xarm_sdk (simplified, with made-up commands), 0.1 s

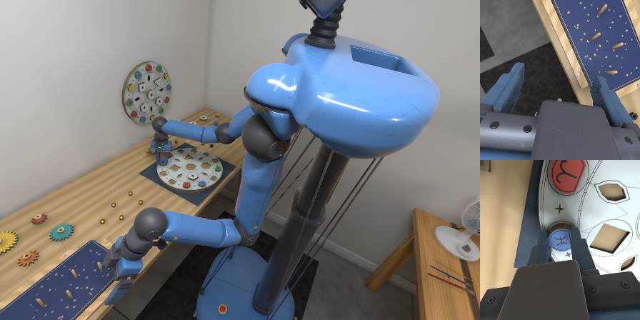R 617 -154 37, 0 0 -100, -94 -34 0, 29. L 356 487 187, 36 38 -85, 72 -70 0, 94. Base. Camera 27 706 880, 17 -78 -61, -94 -32 15
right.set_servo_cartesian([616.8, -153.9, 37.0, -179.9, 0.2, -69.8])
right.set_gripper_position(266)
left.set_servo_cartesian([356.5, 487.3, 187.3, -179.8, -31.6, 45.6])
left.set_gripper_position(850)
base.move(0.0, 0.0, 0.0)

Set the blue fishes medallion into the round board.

right.set_servo_cartesian([616.8, -154.0, 34.2, -179.9, 0.2, -69.8])
right.set_gripper_position(149)
left.set_servo_cartesian([356.3, 487.3, 187.3, -179.8, -31.6, 45.6])
